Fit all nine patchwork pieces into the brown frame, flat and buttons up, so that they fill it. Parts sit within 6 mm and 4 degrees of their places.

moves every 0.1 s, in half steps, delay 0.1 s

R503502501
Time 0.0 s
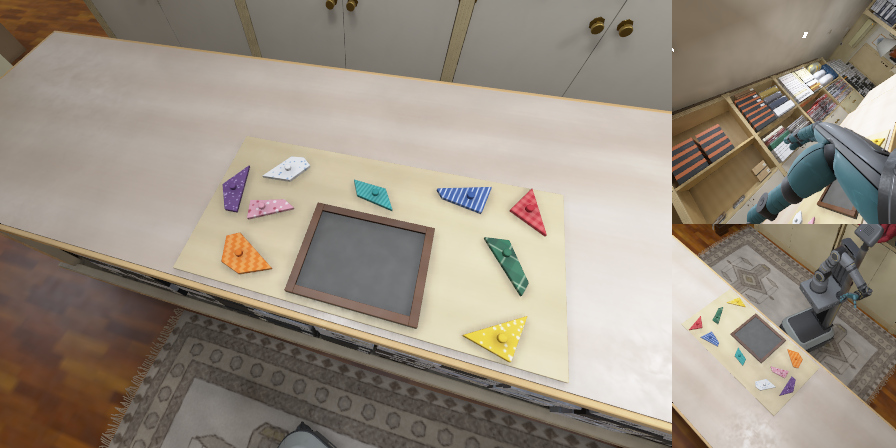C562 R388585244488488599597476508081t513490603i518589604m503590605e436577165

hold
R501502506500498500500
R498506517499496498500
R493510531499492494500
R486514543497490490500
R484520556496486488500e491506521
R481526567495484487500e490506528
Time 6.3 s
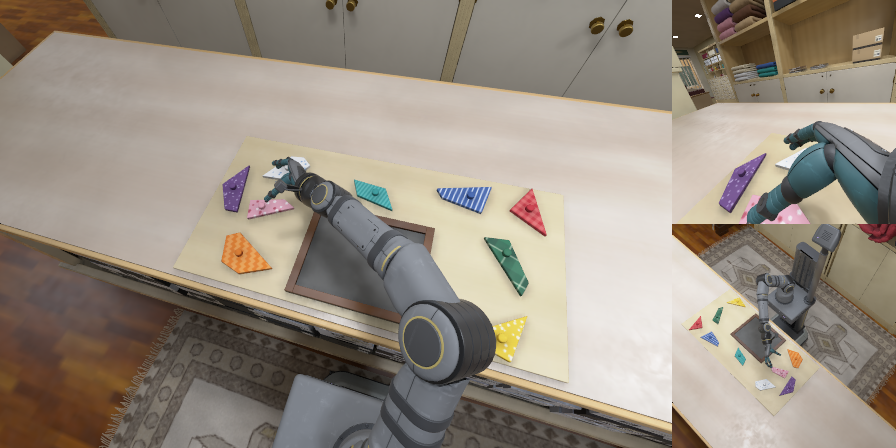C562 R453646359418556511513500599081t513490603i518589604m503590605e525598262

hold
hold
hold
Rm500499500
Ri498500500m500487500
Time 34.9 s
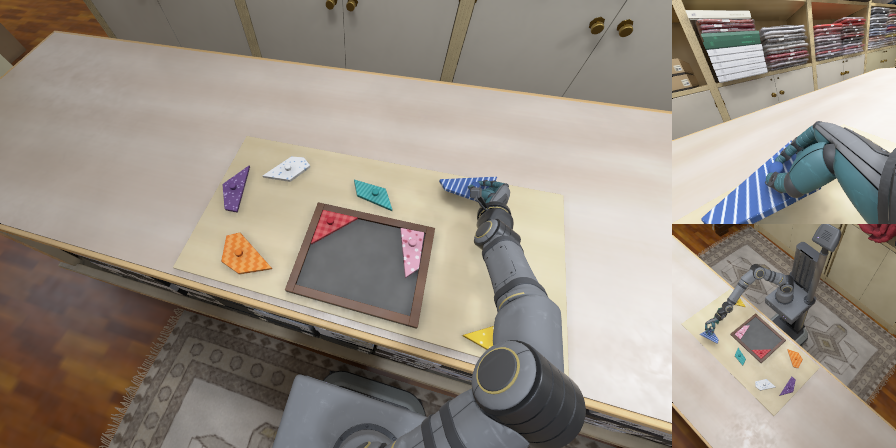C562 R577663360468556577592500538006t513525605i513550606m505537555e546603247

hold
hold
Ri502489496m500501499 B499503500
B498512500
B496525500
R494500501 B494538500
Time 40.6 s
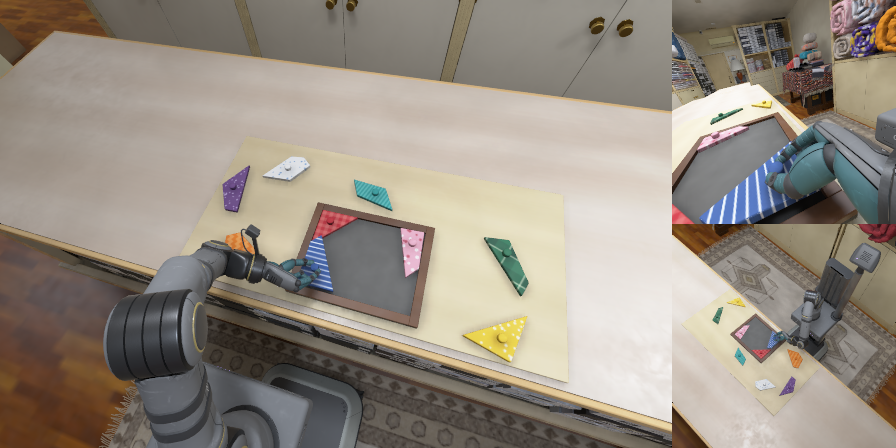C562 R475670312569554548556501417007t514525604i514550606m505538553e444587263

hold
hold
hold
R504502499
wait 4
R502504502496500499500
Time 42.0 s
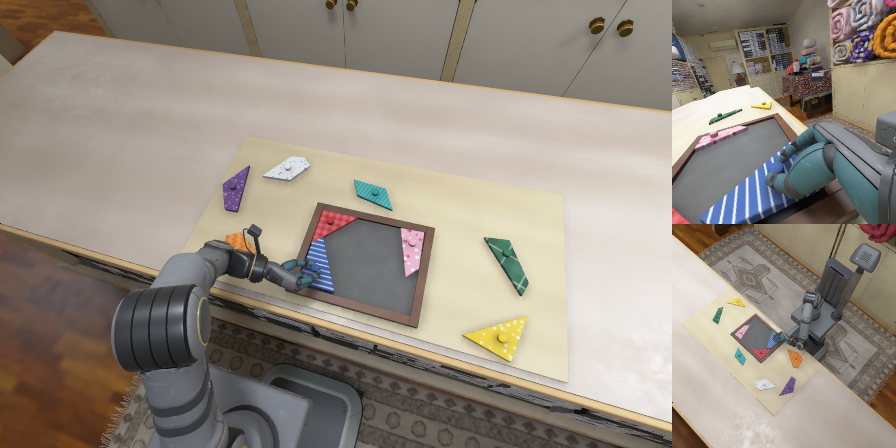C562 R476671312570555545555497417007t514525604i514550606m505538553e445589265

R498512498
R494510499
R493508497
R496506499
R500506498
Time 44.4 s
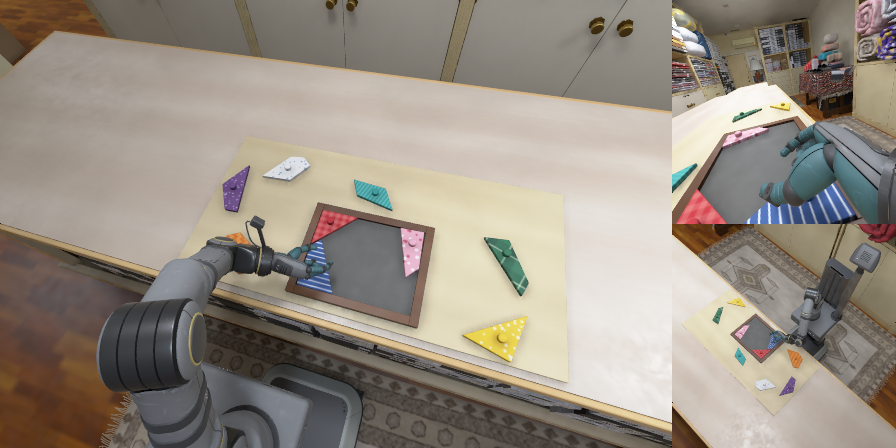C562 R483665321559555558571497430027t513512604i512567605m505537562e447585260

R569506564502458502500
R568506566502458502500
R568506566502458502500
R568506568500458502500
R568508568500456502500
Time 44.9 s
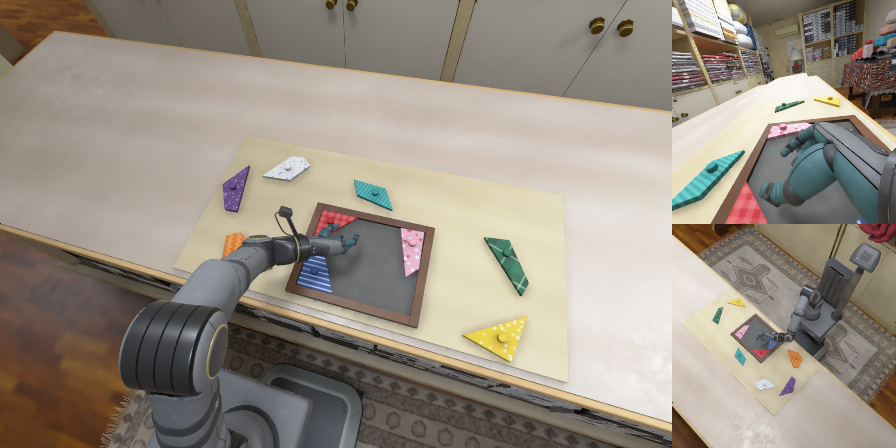C562 R497666336537555575590499456027t513512604i512567605m505537562e454586259

R568508568500456502500
R567508564500458502500
R562506559500462500500
R553506550500468500500
R538506536500478500500
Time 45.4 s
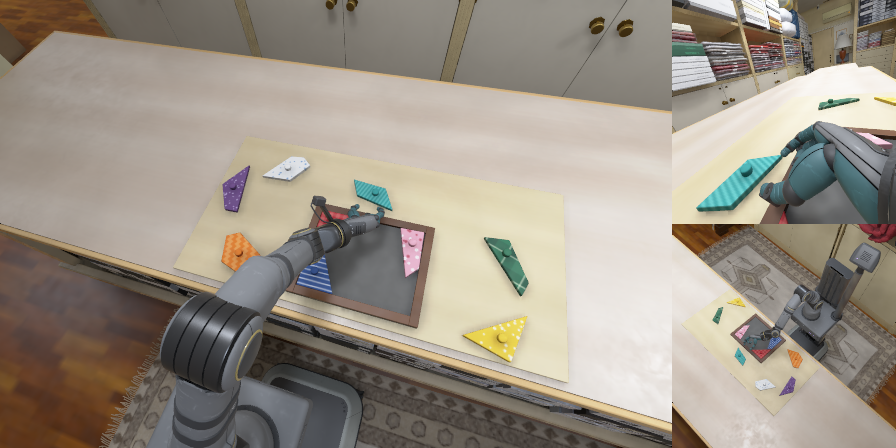C562 R511667352511556582599500487027t513512604i512567605m505537562e462590262

R526504522500486502500
R514502510502492502500
hold
hold
hold
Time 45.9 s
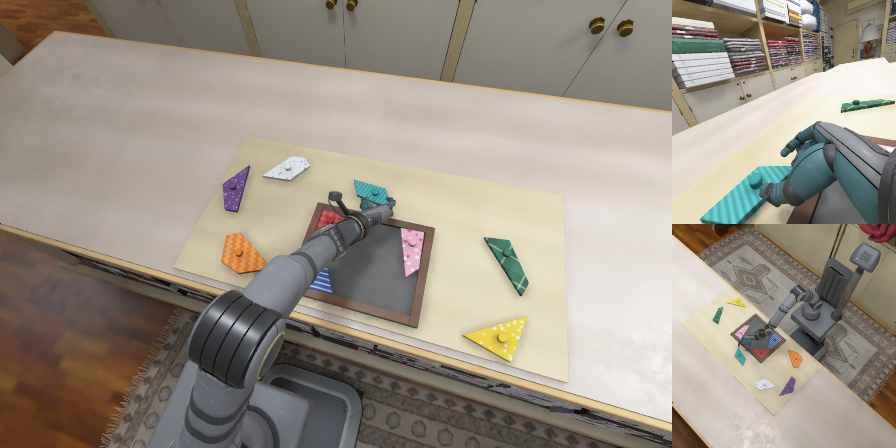C562 R515667355503555583600500496027t513512604i512567605m505537562e466592262

R501514518t500503500i500497500
R502524536t500505500i500495500
R502532548t500505500
R502534548500498500500t500504500i500496500
R502530536t500504500i500496500
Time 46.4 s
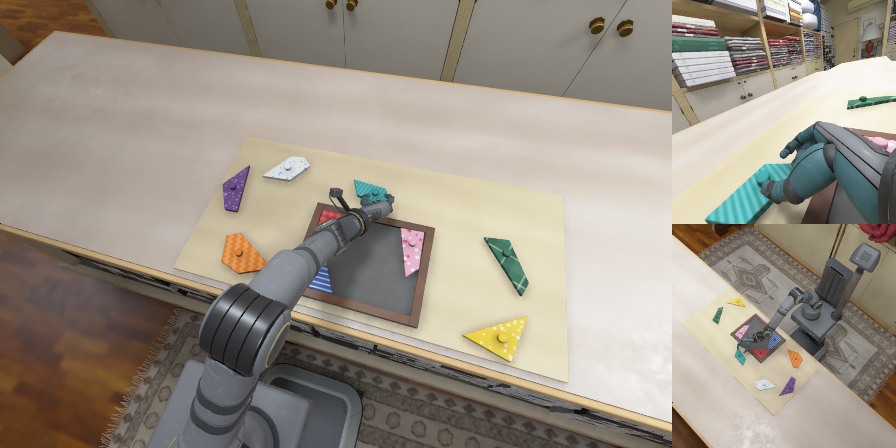C562 R515671362503555583600500496021t513516604i512562605m505537562e467598268

R504526522t500504500i500496500
R502516510t500504500i500496500
Rt500504500i500496500
Rt500504500i500496500
Rt500504500i500496500
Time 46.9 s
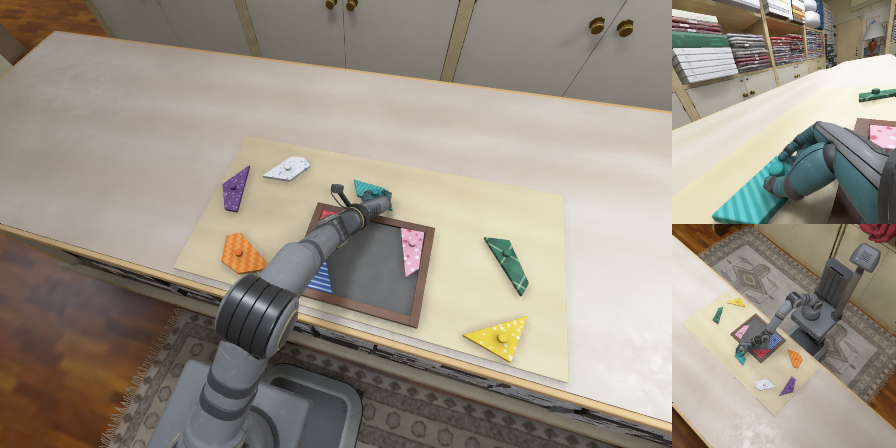C562 R515675366502555583600500497013t513522604i513557605m505537562e468601270

Rt499504500i500496500
Rt499504500i500496500
Rt500504500i501496500
Rt500501500i500499500
Rt501505498i501495498m500500499
R502500500t501509497i501491497m500500497
R502484500t501507498i501493498
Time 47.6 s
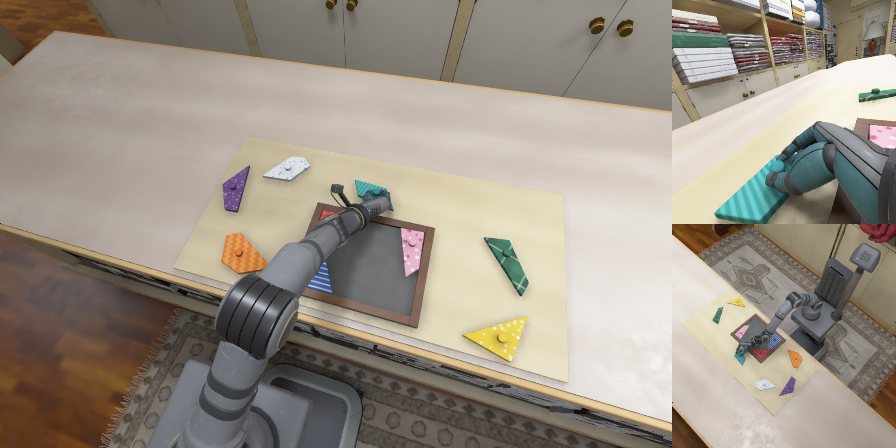C562 R515675366502555583600500497006t513526604i513553605m505537562e468601270

R502462498500502500500t500504499i500496499m500500497
R499446492500504500500m500500497
R499442484500510500500
R501458469500520500500m500500498
R501476457500528500500
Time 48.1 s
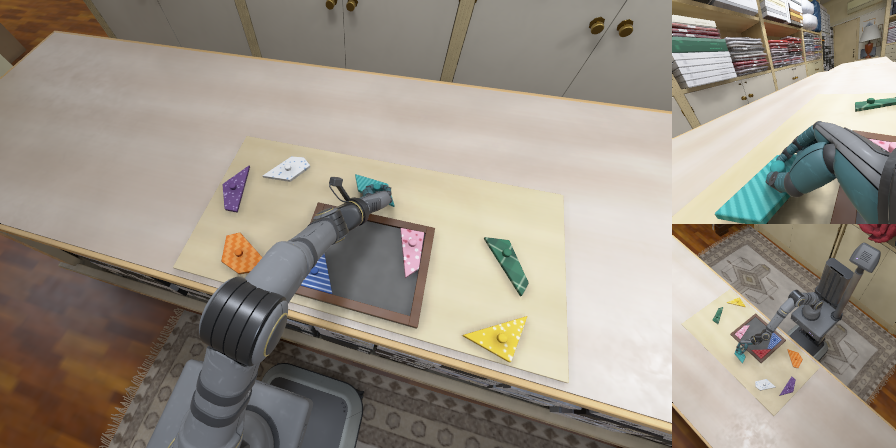C562 R516665364506555583600500493006t513526604i513553605m505537557e463595267

R501494445500536500500
R502500437500542500500t501506499i501495499
R501504433500544500500t501507498i501494498m500500499
R501504433500544500500t500508498i501493498m500501498
R501504435500544500500t500509498i501491498m500500498
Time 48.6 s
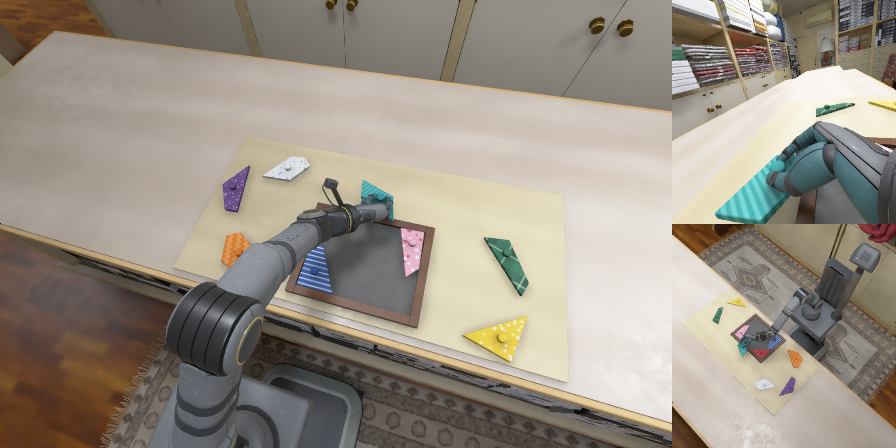C562 R517663351530555578593500464006t513526604i513553605m505537556e458591264

R502504437500544500500t501509497i502491497m500500498
R502504437500544500500t501510497i501490497m500500498
R504504437500544500500
R504504437500544500500m500501499
R504504437500544500500
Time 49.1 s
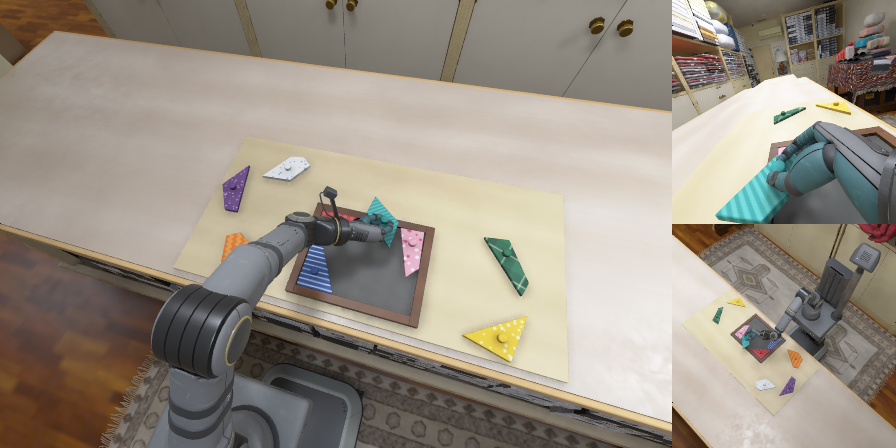C562 R518663335555555563575501434006t513527604i513552605m505537553e456590264

R502502437500544500500
R504502437500544500500
R504502439498544500500
R504504440498542500500
R504504449500536500500
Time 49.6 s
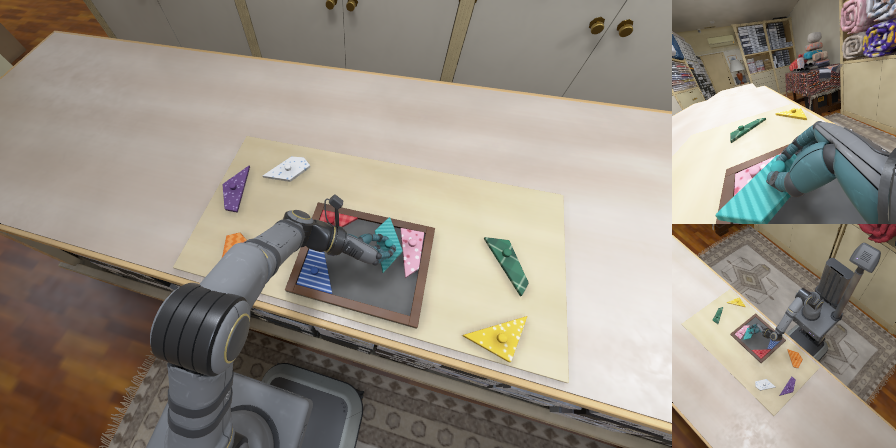C562 R519663320573555541549500413006t513527604i513552605m505538553e456590265

R503508459500528500500t501506498i501494498
R504520473500518500500t501504499i500496499m500500501
R504534485500512500500m500499502
R501536496
R500528500t501504499m500499502
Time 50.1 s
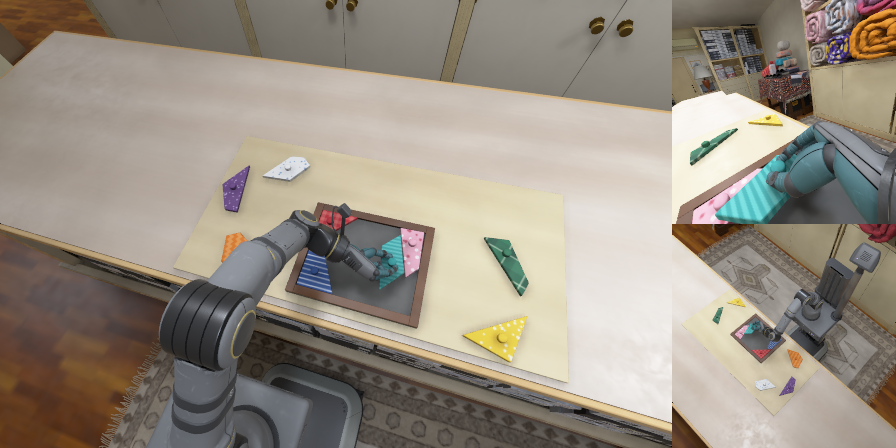C562 R520667312579555527532500405006t513526604i513553605m505537554e457593268

R500516500
hold
hold
hold
R500504502
R500506502498502498500
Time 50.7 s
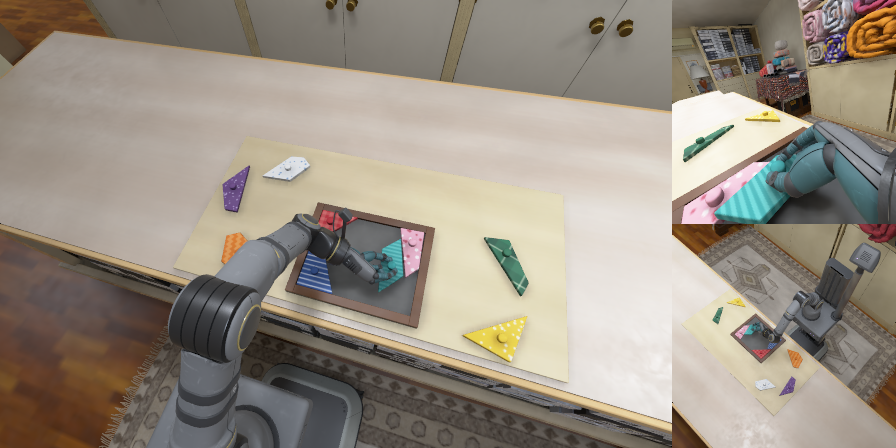C562 R520669312579555527532500405006t513526604i513553605m505537555e457594268

R500508502
R500512502498502498500
R500514502
R502514500
R504514499
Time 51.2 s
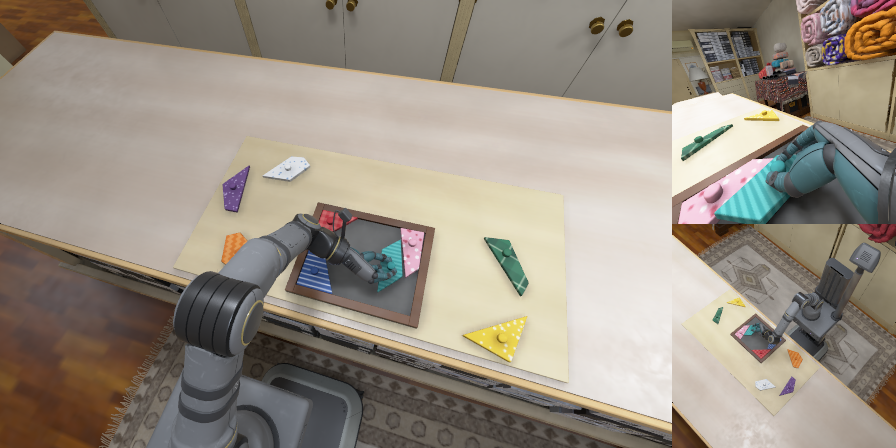C562 R519672313580554525531499405006t513526604i513553605m505537555e457596270

R506512499
R508510501
R508506501
R506506501
R502508502
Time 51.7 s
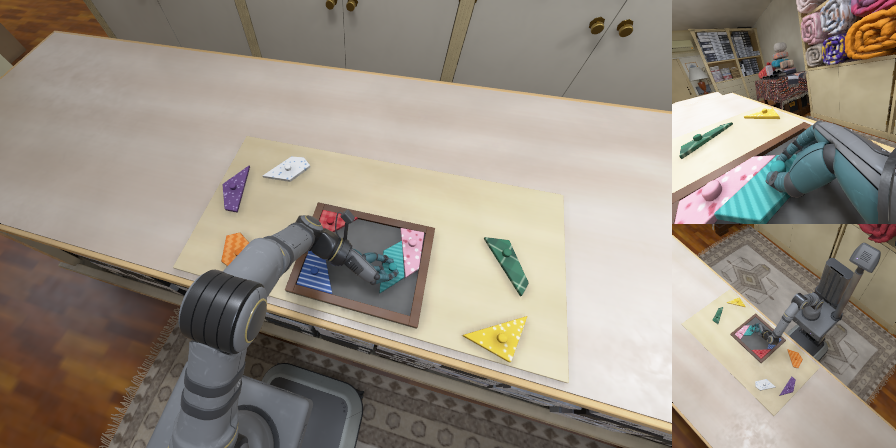C562 R521673313580554525531499405006t513526604i513553605m505537555e458597271

hold
R500506500
hold
Rt500504499i501495499m500500501
Rt499506498i501494498
Rt499507498i501493498m500501500
R502504500500502500500t499508498i501491497m500501498
R502500500t499509498i501490497
R502500500500504500500t500510497m500500498
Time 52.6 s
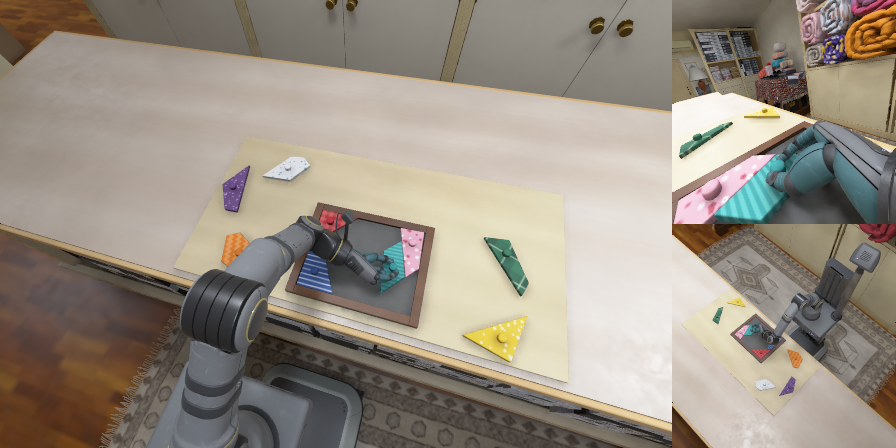C562 R521674313580554525530499405006t513526604i513552605m505538554e458598272

R500500500500506500500
R500502500500508500500t500506498i501493498m500500499
Rt501503499i501496499
Rm500500501
R502504500m500500502
